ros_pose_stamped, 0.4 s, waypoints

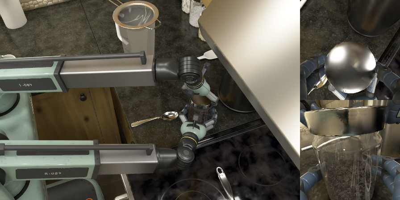R 748 -77 43, 63 76 -18, 77 -64 0, 84, tips 0 -52 145, 12 48 147, -12 49 146. L 747 -77 127, 34 22 -91, 54 -84 0, 82, tips 0 52 145, 12 -47 147, -12 -47 146. Camera 354 -750 1045, 18 61 -77, 94 -34 -5
right_pose: {position: {x: 0.7482, y: -0.0774, z: 0.0431}, orientation: {x: -0.695, y: -0.325, z: -0.581, w: 0.274}}
right_gripper: {position: 0.0837}
right_thumb: {thumb_x: 0.0000, thumb_y: -0.0523, thumb_z: 0.1453}
right_index: {index_x: 0.0115, index_y: 0.0482, index_z: 0.1466}
right_middle: {middle_x: -0.0115, middle_y: 0.0488, middle_z: 0.1464}
left_pose: {position: {x: 0.7474, y: -0.0769, z: 0.1273}, orientation: {x: -0.938, y: -0.277, z: -0.200, w: 0.059}}
left_gripper: {position: 0.0818}
left_thumb: {thumb_x: 0.0000, thumb_y: 0.0516, thumb_z: 0.1453}
left_index: {index_x: 0.0115, index_y: -0.0471, index_z: 0.1465}
left_middle: {middle_x: -0.0115, middle_y: -0.0474, middle_z: 0.1464}

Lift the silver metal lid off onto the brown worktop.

right_pose: {position: {x: 0.7483, y: -0.0773, z: 0.0431}, orientation: {x: -0.694, y: -0.325, z: -0.581, w: 0.273}}
right_gripper: {position: 0.0692}
right_thumb: {thumb_x: 0.0000, thumb_y: -0.0133, thumb_z: 0.1383}
right_index: {index_x: 0.0115, index_y: 0.0173, index_z: 0.1417}
right_middle: {middle_x: -0.0115, middle_y: 0.0179, middle_z: 0.1415}
left_pose: {position: {x: 0.7462, y: -0.0697, z: 0.1544}, orientation: {x: -0.938, y: -0.278, z: -0.199, w: 0.059}}
left_gripper: {position: 0.0669}
left_thumb: {thumb_x: 0.0000, thumb_y: 0.0196, thumb_z: 0.1413}
left_index: {index_x: 0.0115, index_y: -0.0222, index_z: 0.1435}
left_middle: {middle_x: -0.0115, middle_y: -0.0214, middle_z: 0.1434}
